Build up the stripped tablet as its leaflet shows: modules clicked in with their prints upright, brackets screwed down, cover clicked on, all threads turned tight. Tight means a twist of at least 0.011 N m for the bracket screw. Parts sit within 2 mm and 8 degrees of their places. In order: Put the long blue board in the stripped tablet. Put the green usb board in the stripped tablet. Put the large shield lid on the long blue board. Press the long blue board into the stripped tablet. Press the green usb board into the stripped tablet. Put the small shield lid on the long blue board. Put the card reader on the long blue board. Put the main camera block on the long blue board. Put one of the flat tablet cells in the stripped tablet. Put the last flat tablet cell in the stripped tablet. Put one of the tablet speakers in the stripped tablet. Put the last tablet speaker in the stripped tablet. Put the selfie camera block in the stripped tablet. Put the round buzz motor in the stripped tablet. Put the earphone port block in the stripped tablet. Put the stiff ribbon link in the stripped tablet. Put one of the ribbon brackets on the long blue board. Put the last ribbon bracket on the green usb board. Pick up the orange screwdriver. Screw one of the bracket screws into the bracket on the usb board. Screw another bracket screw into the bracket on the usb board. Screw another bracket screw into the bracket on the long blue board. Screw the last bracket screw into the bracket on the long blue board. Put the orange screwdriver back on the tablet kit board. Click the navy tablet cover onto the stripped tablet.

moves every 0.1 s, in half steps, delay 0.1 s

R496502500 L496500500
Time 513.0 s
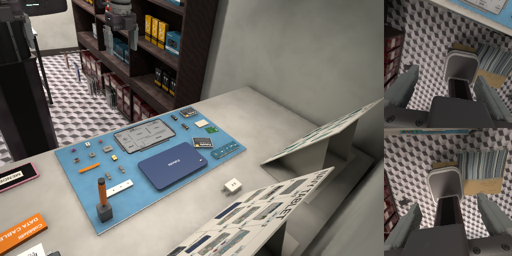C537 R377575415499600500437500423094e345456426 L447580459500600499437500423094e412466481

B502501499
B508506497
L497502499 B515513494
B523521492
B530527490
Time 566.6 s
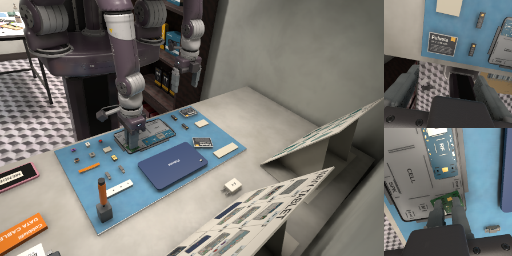C537 R467637395499600500565501424016e446514408 L509610460500600500425500434094e489487476

R477500505500470500500
R476500506502470499500
R482500505502478499500
R489500502
hold
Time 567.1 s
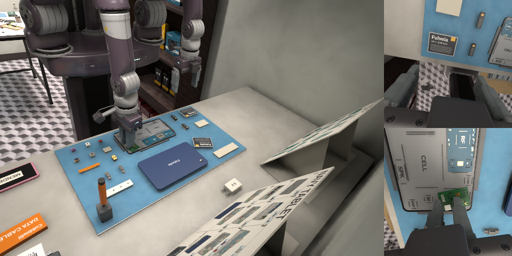C537 R463637396499600501579501438019e444513407 L509610460500600500425500434094e489487476

R496504500
R497508502
R497508502
R497504499499498498500
hold
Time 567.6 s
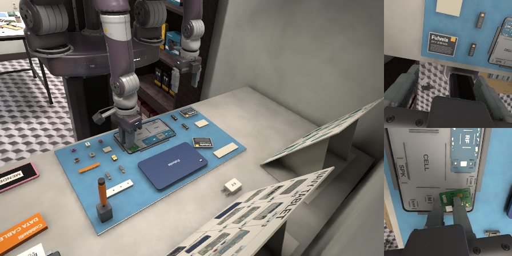C537 R463638397499600501579501439019e445513407 L509610460500600500425500434094e489487476

R496502500500500500500
hold
R496502500500500500490
hold
hold
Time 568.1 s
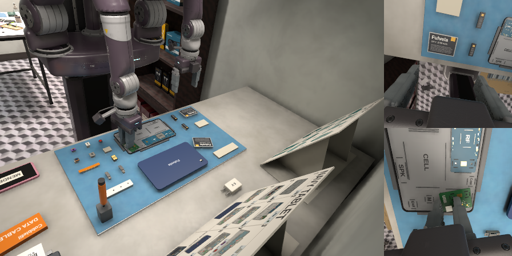C537 R463638396500600500580500440011e445514407 L509610460500600500425500434094e489487476

R496502500500500500497
R496502500500500500497
R496502500502500499497
hold
hold
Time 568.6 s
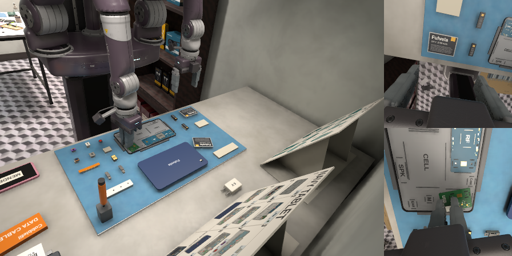C537 R463638397500600500580500440011e445513407 L509610460500600500425500434094e489487476

R497502502500506500500
R497502502500514500500
R498502504500520500500
R498502504500522500500
R497502502500520500500
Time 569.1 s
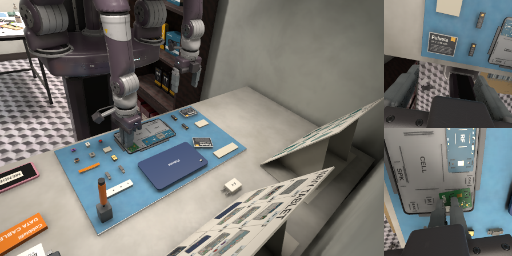C537 R463638397500600500574500433011e445513407 L509610460500600500425500434094e489487476

R497502502500516500500
R497502502500510500500
hold
hold
hold
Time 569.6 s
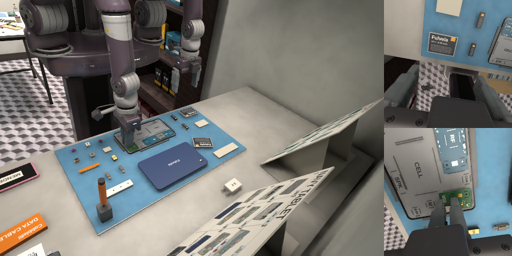C537 R463638397500600500565500424011e445513408 L509610460500600500425500434094e489487476

R496506500
R496512500
R497516499
R497518499
R496518500
hold
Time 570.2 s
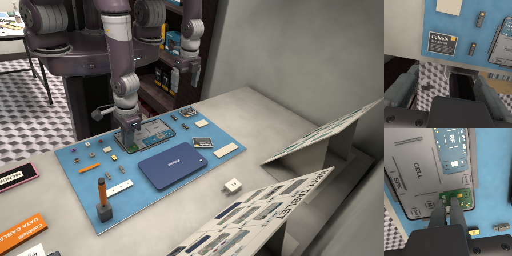C537 R463639397500600499565500424011e445514407 L508610460500600500425500434094e489487476

hold
hold
R496508500
R496502500503500501506
R496500500
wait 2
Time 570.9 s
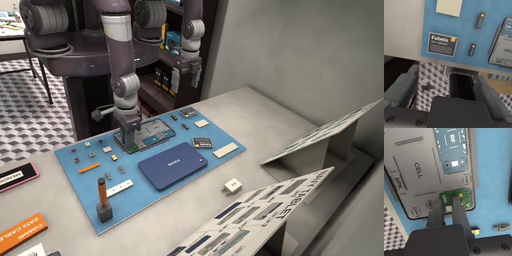C537 R463639397500600501565501424017e445514407 L509610460500600500425500434094e489487476

hold
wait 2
R497494499
R497488499
R496490500
hold
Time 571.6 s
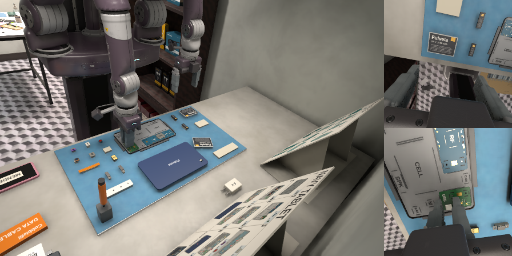C537 R463637397499600501565501424017e445513408 L509610460500600500425500434094e489487476

hold
hold
R493486497500502500511
R487472494500510500500
R473478484500544500500
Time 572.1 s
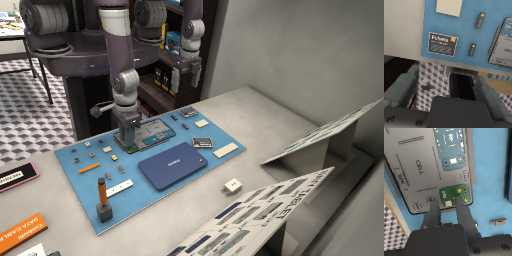C537 R463635397499600500564501423028e444511408 L509610460500600500425500434094e489487476

R459490474500576500500
R450500468500592500500
R448504464500594500500
R448506464500594500500
R449504466500594500500
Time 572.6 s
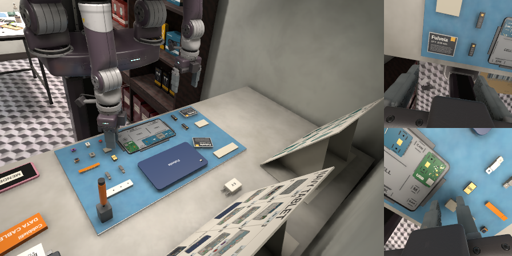C537 R451633389500600500494500400028e436508402 L509610460500600500425500434094e489487476

R448504467500592500500
R450504468500586500500
R462504475500566500500
R475504483500542500500
R486502493500520500500
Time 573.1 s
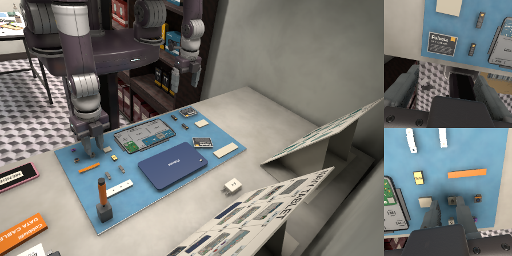C537 R440634381500600501427500431028e428508394 L509610460500600500425500434094e489487476

hold
hold
hold
R497512499
R497522499
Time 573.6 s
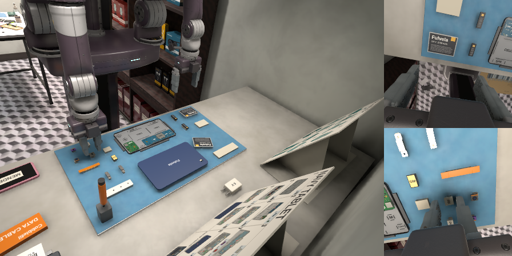C537 R439634380499600500424500435028e427508394 L509610460500600500425500434094e489487476

R497522499
R497516502
R497510502
hold
R497502499
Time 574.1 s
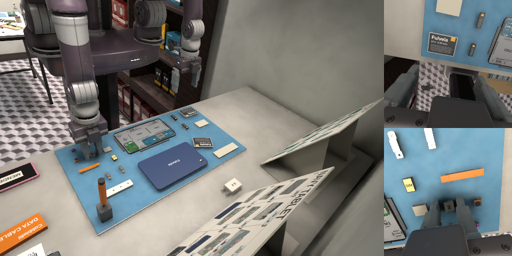C537 R439638380499600501424500435028e429512392 L509610460500600500425500434094e489487476

R497502499502500499484
hold
R496500500
hold
hold
R496502500499500498496
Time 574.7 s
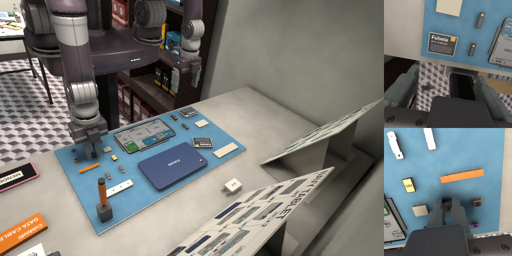C537 R439638380499600501424500435015e429512392 L509610460500600500425500434094e489487476

hold
R497500499
R498496501
R499480503
R504466507500506500500
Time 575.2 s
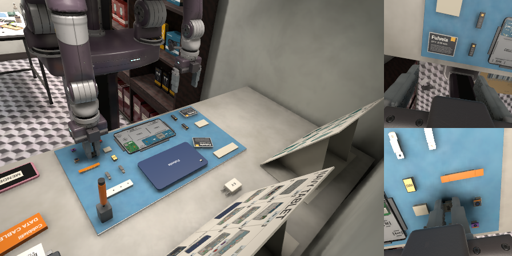C537 R440637380500600500424500435015e429512392 L509610460500600500425500434094e489487476

R530470521502532499500
R557484537502562499500
R576494548502580499500
R587500553502588499500
R589502557501590497500
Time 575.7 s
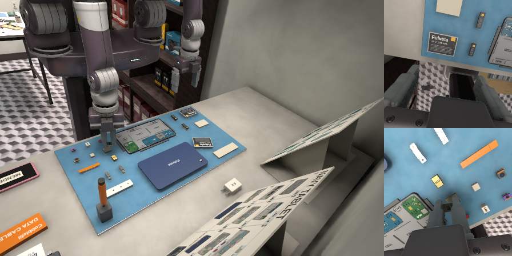C537 R454632389499600500402499479015e435507401 L509610460500600500425500434094e489487476

R587500558501590497500
R587500558501590497500
R585502554502588499500
R575510549502580499500
R561516539501566497500
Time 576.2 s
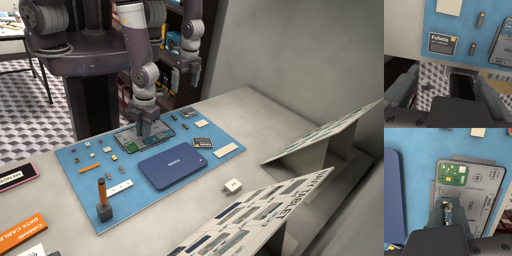C537 R478632403498600500419499558015e448510415 L509610460500600500425500434094e489487476

R534522523501538497500
R511522510
R499514503
R497506502
hold
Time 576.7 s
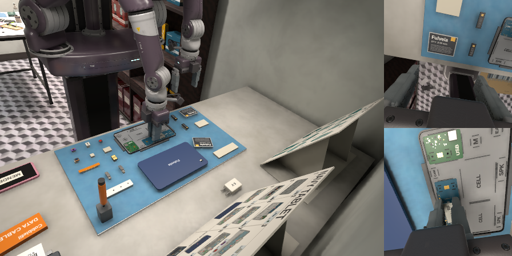C537 R484637407499600500434499576015e454516418 L509610460500600500425500434094e489487476

hold
hold
hold
R494508499
R493514497
hold
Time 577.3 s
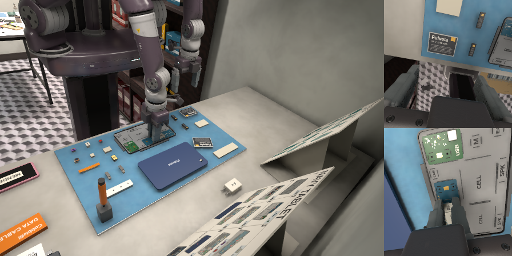C537 R484638407499600500434499575015e454516418 L509610460500600500425500434094e489487476

R496504500
R496502500
R497502499500500500510
R497500499500500500505
hold
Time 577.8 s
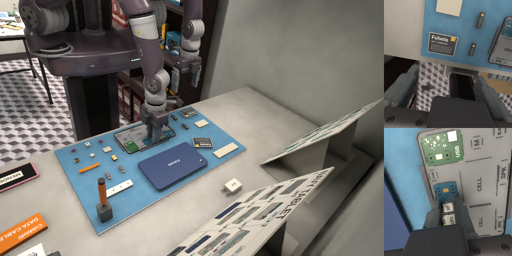C537 R484638407499600500434499576025e455518418 L509610460500600500425500434094e489487476

hold
hold
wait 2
R496496500
R496492500
hold
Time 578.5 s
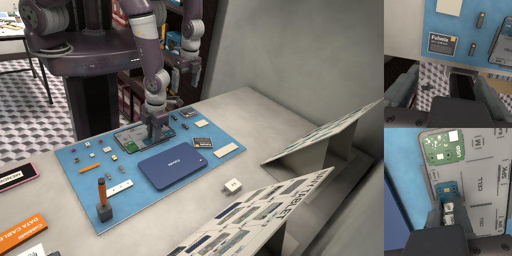C537 R484638407499600500434499575020e454517418 L509610460500600500425500434094e489487476

hold
hold
R497500499502500499480
hold
R496500500500500500500
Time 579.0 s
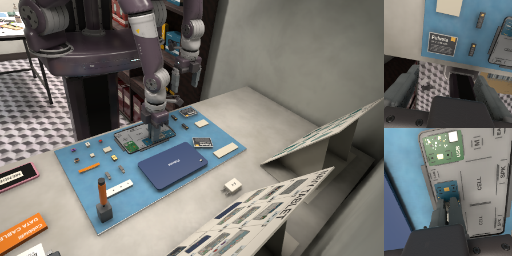C537 R484638407499600501434499575000e454517418 L509610460500600500425500434094e489487476

hold
hold
hold
R497504499
R497510499
R497512502
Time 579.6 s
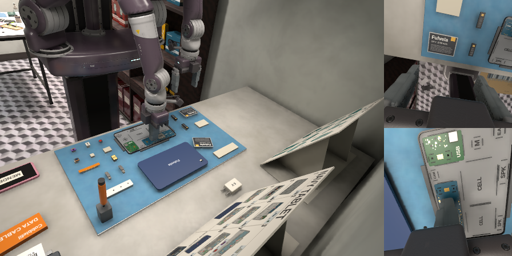C537 R484638407499600501435499576000e454517418 L509610460500600500425500434094e489487476

R497516502
R497516502
hold
hold
hold
hold
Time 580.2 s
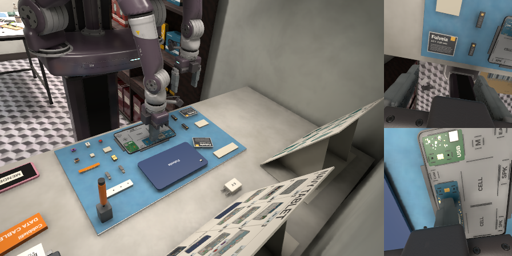C537 R484638407499600500435499576000e455518418 L508610460500600500425500434094e489487476

R494496502
R492476498500500500534
R480466484
R466468470
R454484458
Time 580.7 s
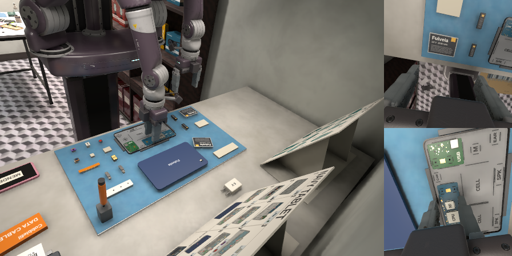C537 R482633405499600500435499576034e452514417 L509610460500600500425500434094e489487476

R448498453
R446506449
R447506448500502500500
R449504450
R447504451
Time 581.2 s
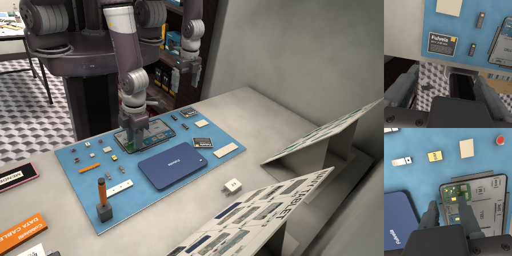C537 R469633391500600501435499576034e445511407 L509610460500600500425500434094e489487476

R448504453
R452504455
R464504466
R478502481
R487500492
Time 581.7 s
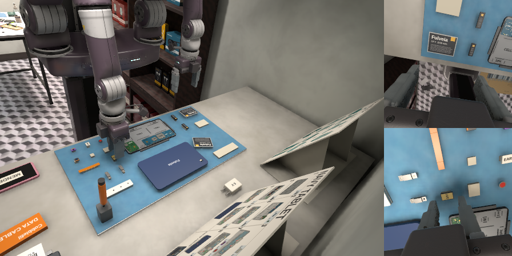C537 R457634380500600501435499576034e437511398 L509610460500600500425500434094e489487476

hold
hold
hold
R498512501
R498522501
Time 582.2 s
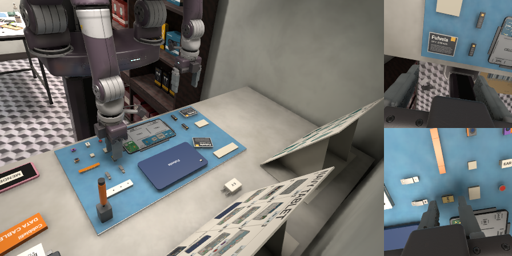C537 R457634380499600501435499576034e437511397 L509610460500600500425500434094e489487476

R496522500
R496516500
R497510502
hold
R497502499
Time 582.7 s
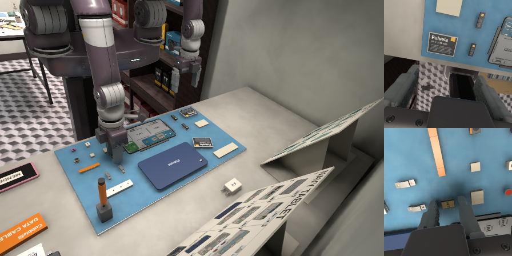C537 R457638380499600501435499576034e438515396 L509610460500600500425500434094e489487476

R497502499500500500485
hold
hold
R496500500500500500496
hold
hold
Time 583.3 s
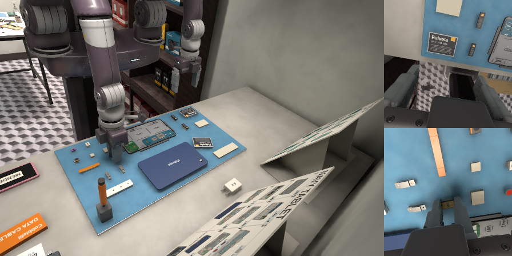C537 R457638380499600501435499576021e438515396 L509610460500600500425500434094e489487476

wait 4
R498496501
R499478503
R503464508
R526470529
R550484551
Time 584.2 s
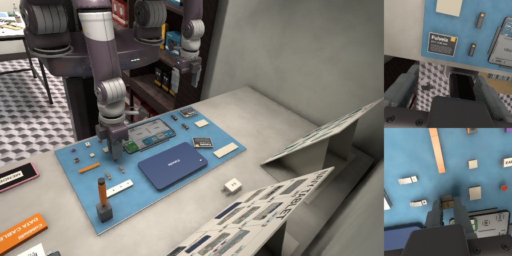C537 R458634380499600501435499576021e437511398 L509610460500600500425500434094e489487476

R564494566
R572500575
R575502575
R575502575
R573500576
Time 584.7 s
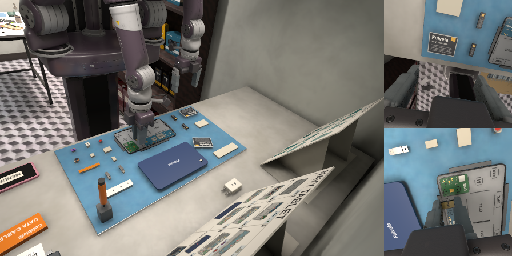C537 R475632398498600500435499576021e447511412 L509610460500600500425500434094e489487476

R572502575
R564508566
R552516554
R529522534
R509522513
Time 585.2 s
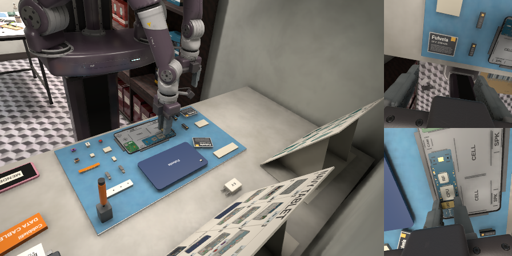C537 R494633416498600500435499576021e457516425 L509610460500600500425500434094e489487476

R499516503
hold
hold
hold
hold
R496506500
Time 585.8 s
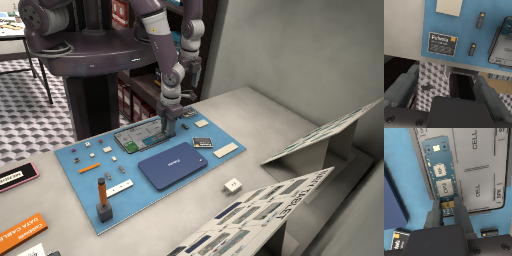C537 R496637417499600500435499576021e458519426 L509610460500600500425500434094e489487476

R496514500
R497512502
hold
hold
R497500499502500499510
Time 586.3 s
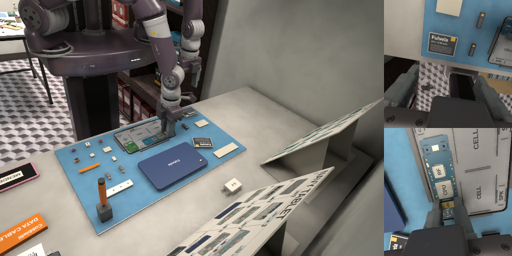C537 R496639417499600500435499576021e459521426 L509610460500600500425500434094e489487476

R497500499502500499505
hold
hold
hold
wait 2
R496496500
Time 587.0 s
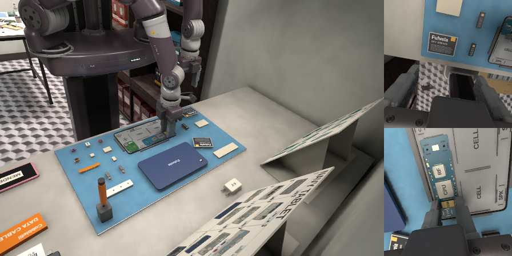C537 R496639417499600501435499576026e459521425 L509610460500600500425500434094e489487476

R496492500
hold
hold
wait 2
R497500499500500500474
hold
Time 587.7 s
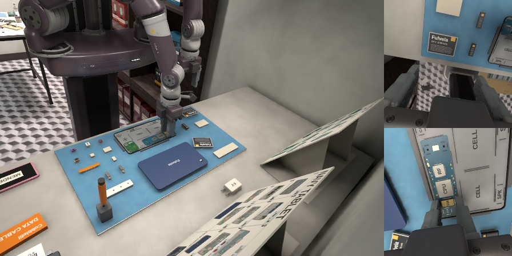C537 R495638417499600501435499576026e458520425 L509610460500600500425500434094e489487476

hold
hold
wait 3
R496506500
R496512500
R496514500
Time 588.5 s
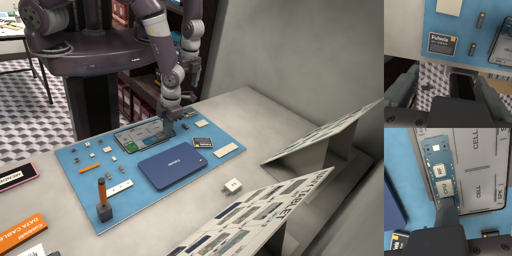C537 R496638417499600501435498576000e459520425 L509610460500600500425500434094e489487476

R496516500
hold
R496516500500498500500
hold
R496516500500500500500
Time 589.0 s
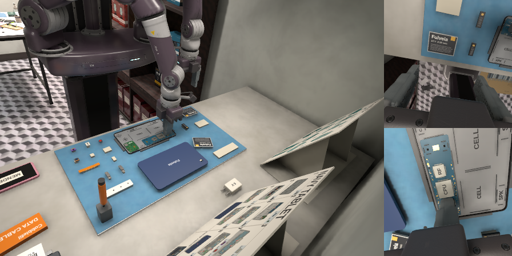C537 R496638417499600501435499576000e459521425 L508610460500600500425500434094e489487476

hold
hold
R496494500
R492474498500500500525
R477464486
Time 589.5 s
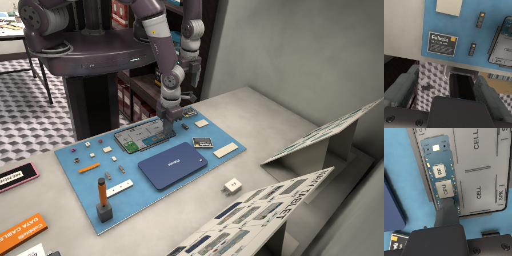C537 R495638417499600501435499576000e459521425 L509610460500600500425500434094e489487476

R458470475
R442484466
R437496462
R438502459
R438502459
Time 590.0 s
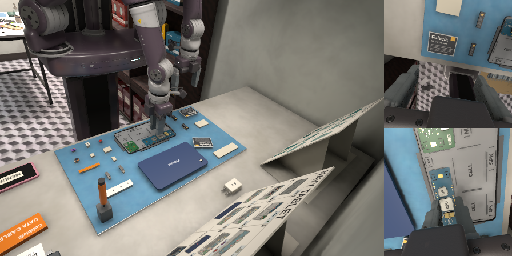C537 R485632410499600501435499576025e452512421 L508610460500600500425500434094e489487476

R438502459
R435502459
R435502459
R436504460
R438502459
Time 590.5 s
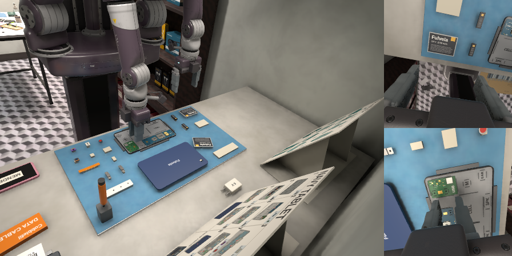C537 R468632399499600501435499576025e444509411 L509610460500600500425500434094e489487476

R436502460
R435502459
R435504459
R438504459
R435502459
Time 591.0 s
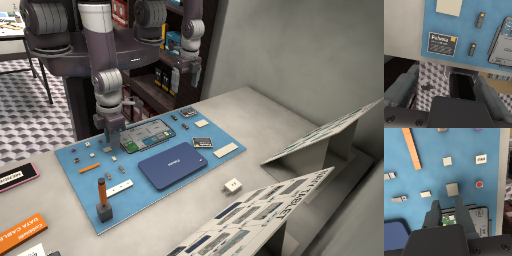C537 R451633388499600501435499576025e435508401 L509610460500600500425500434094e489487476

R437502458
R438502459
R439502461
R443504463
R454504473
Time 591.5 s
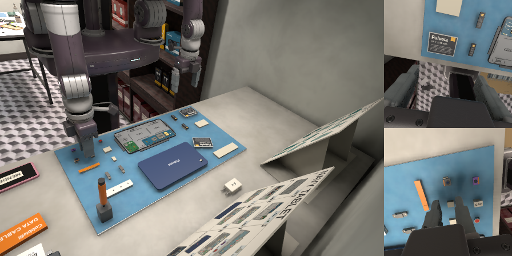C537 R435633377500600501435499576025e424508391 L509610460500600500425500434094e489487476

R470502484
R486500493
hold
R497502499
hold
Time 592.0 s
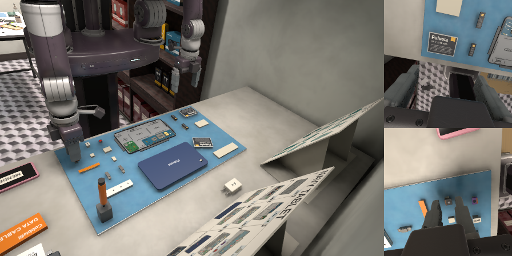C537 R429633373499600501435499576025e419508388 L509610460500600500425500434094e489487476

hold
hold
R496512500e517512489 Le512508497
R496522500
R497522499
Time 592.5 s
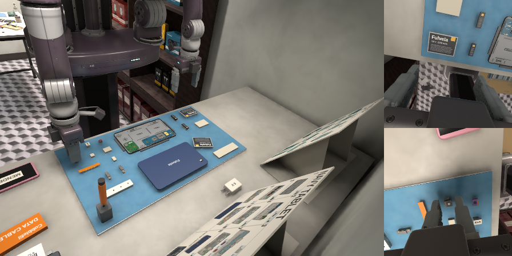C537 R429635373499600501435498576025e420509387 L509610460500600500425500434094e489487476

R499516498
R497510499
hold
R496502500
R496502500501500497485
